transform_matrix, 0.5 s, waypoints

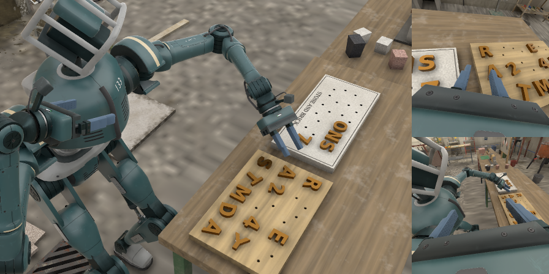R 279 -164 375, 2 93 -38, 99 4 13, 110. L 564 309 53, 78 -27 -56, -33 -95 0, 42. Base. Camera 928 -624 1020, -43 58 -69, 80 60 1
right matrix: -0.136 0.991 0.017 0.279 0.375 0.035 0.926 -0.164 0.917 0.132 -0.377 0.375; gripper: 0.110
left matrix: 0.534 -0.326 0.780 0.564 -0.183 -0.945 -0.270 0.309 0.826 0.002 -0.564 0.053; gripper: 0.042
base: 0.000 0.000 0.000

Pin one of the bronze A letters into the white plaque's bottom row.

right matrix: -0.135 0.991 0.017 0.279 0.375 0.035 0.926 -0.163 0.917 0.132 -0.377 0.375
left matrix: 0.539 -0.295 0.789 0.565 -0.166 -0.955 -0.244 0.255 0.826 0.001 -0.564 0.037
